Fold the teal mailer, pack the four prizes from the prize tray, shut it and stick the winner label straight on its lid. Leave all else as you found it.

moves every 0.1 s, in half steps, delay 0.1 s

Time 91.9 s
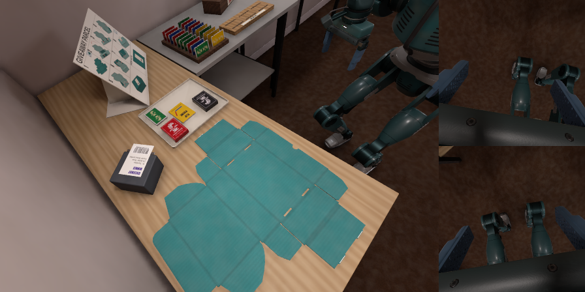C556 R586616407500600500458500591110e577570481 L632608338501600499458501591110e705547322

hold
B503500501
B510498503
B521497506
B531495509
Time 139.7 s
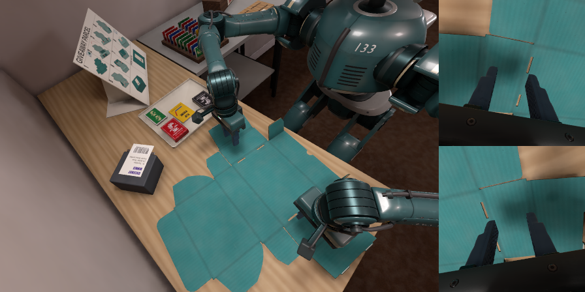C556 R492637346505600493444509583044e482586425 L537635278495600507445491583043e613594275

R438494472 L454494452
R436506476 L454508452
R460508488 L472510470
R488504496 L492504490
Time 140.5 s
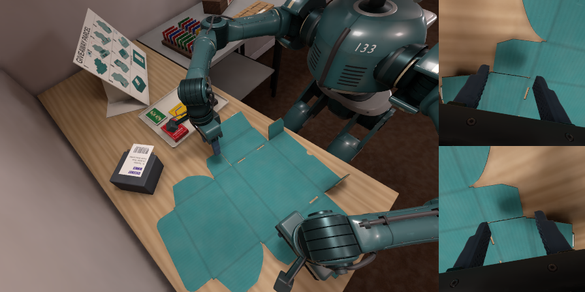C556 R477636340505600493444508583060e485587418 L526634266495600507445491583059e601593277

R500556488 L502556496
R502564486 L502566494
R502558488500498500500 L500558496500498500500e502516498
R502544492e502516492 L500544500
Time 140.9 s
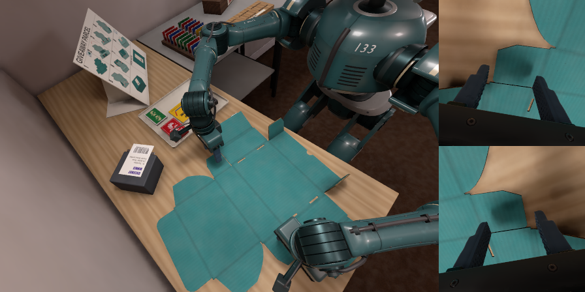C556 R477646338505600493444508582060e485591416 L527644265495600507444491582059e602598277

R502530496e500504498 L500528502e502512498
R502514498 L500516502
hold
hold
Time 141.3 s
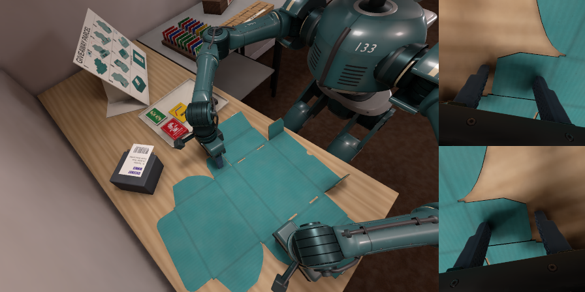C556 R478653337505600493443508582060e485594415 L526650265495600507443491582059e602600277

R508504490 L494506510
R512502482 L488502518
R512502484 L488502518
R506498492 L494500510
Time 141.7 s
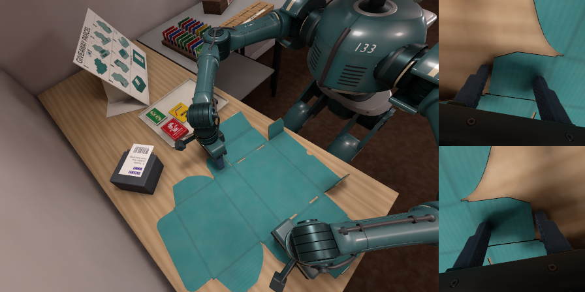C556 R479653335504600494443508582060e486593413 L525650267495600506443492582060e601600277

R506484492 L494484510502502502500
R508466490 L492468512
R512458488 L490458514
R512464488 L490462516
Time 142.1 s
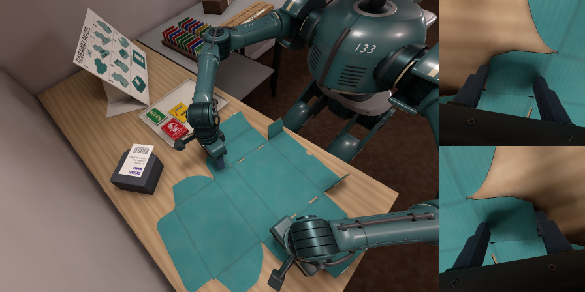C556 R479649335504600494444507582061e486592412 L525647267496600506443493582061e601598277

R502486500 L498486502
R492512514 L508512486
R490534514 L510534484
R496540506 L504542494
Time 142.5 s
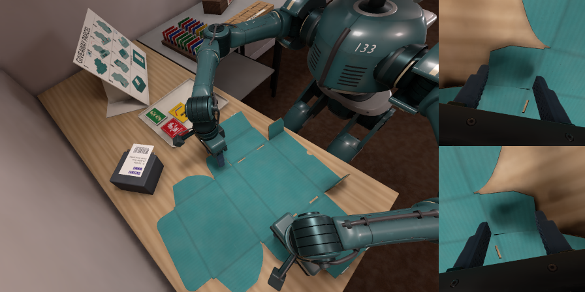C556 R479647335505600493443508582060e486591413 L525644267495600507444492582059e601597277

R504528494 L496528506
R510506486 L490504514
R510480486 L490480516e490486502
R512460484 L488462520e490478502
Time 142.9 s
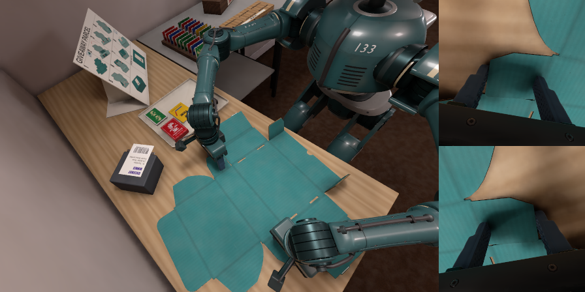C556 R479652335505600494444508582061e486593412 L525649267495600506443492582061e601599277

R518448474 L482450528
R524450468 L476450536
R530458460 L472458544
R532466456 L470468544
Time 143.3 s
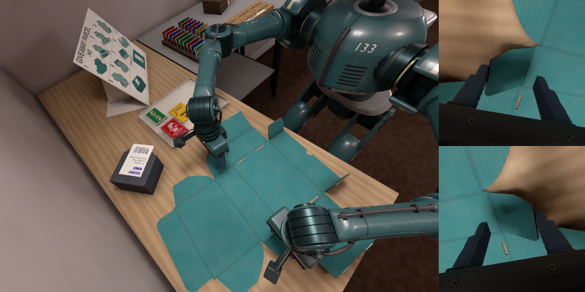C556 R482641330504600494444508582060e490588407 L522639273495600506444492582060e597594279

R532476452 L468476544
R532488452 L468488548
R532506454 L468504548
R530520454498500500490 L470520546500500500491e472502514
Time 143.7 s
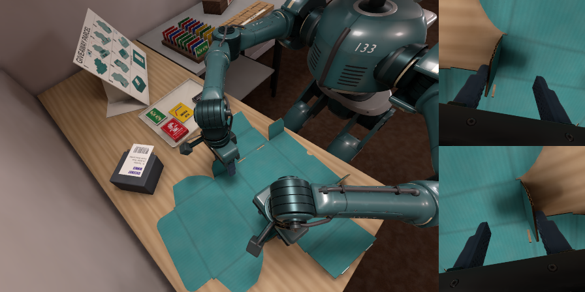C556 R489637321505600493443508582060e495586399 L515635281495600507444492582059e592593281

R526534462 L476534538
R520544470 L480544530
R510548482 L488548518
R504548492 L496548508
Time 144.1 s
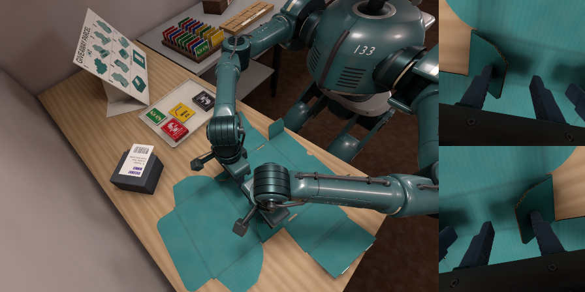C556 R494644313505600493443509582050e501591391 L510641290495600507444492582050e586595283

R500530496 L498530502
R500506500 L502508498500500498490
R494472508 L506484486498500490500
R488446520 L510470474494500480479
